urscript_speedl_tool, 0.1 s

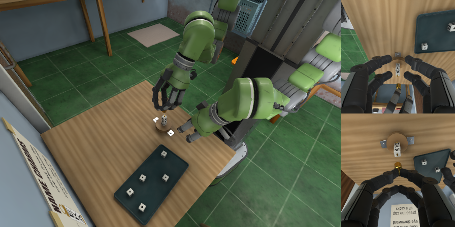R 11 432 387, -33 90 -27, 62 -1 -78, 0, tips 18 -4 146, 18 8 146, -18 5 145, -18 -4 145. L 106 454 314, -29 91 31, -72 1 -70, 24, tips 18 20 146, 18 -20 147, -18 -19 146, -18 20 147. Base. Camera 571, 7 77 63, 100 -9 0

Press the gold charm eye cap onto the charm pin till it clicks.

speedl(in_tool([0.004, -0.002, 0.013, -0.04, -0.01, -0.04]), a=5) # right
rq_move(255) # right
set_thumb([0.000, 0.000, 0.000]) # right
set_index([0.000, 0.000, 0.000]) # right
set_middle([0.000, 0.000, 0.000]) # right
set_ring([0.000, 0.000, 0.000]) # right
speedl(in_tool([-0.001, 0.003, 0.002, 0.00, 0.00, 0.00]), a=5) # left
rq_move(207) # left
set_thumb([0.000, 0.000, 0.000]) # left
set_index([0.000, 0.000, 0.000]) # left
set_middle([0.000, 0.000, 0.000]) # left
set_ring([0.000, 0.000, 0.000]) # left
set_base([0.000, 0.000, 0.00])
